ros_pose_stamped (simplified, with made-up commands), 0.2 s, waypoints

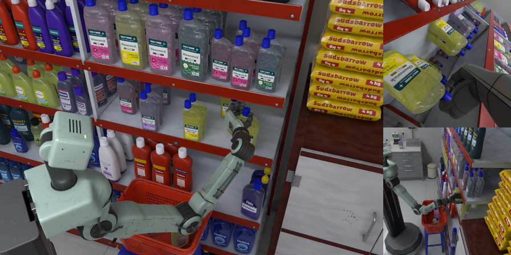R 822 230 1278, 92 38 -3, -38 92 0, 25, tips 22 36 148, 27 80 150, 6 79 149, -16 75 145. Base. Camera -6 -753 2247, 38 67 -64, 87 -50 0
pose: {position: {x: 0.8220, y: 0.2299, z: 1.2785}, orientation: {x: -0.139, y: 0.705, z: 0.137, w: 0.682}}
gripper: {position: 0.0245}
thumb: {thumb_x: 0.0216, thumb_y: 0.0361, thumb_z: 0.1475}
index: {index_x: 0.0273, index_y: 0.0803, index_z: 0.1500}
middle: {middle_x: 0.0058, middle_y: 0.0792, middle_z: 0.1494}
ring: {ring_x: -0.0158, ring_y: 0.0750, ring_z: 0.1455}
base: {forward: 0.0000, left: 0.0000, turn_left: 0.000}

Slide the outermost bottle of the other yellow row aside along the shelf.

pose: {position: {x: 0.8447, y: 0.1971, z: 1.2805}, orientation: {x: -0.137, y: 0.704, z: 0.132, w: 0.684}}
gripper: {position: 0.0095}
thumb: {thumb_x: 0.0217, thumb_y: 0.0672, thumb_z: 0.1355}
index: {index_x: 0.0266, index_y: 0.0562, index_z: 0.1415}
middle: {middle_x: 0.0060, middle_y: 0.0702, middle_z: 0.1460}
ring: {ring_x: -0.0158, ring_y: 0.0749, ring_z: 0.1455}
base: {forward: 0.0002, left: 0.0000, turn_left: 0.000}
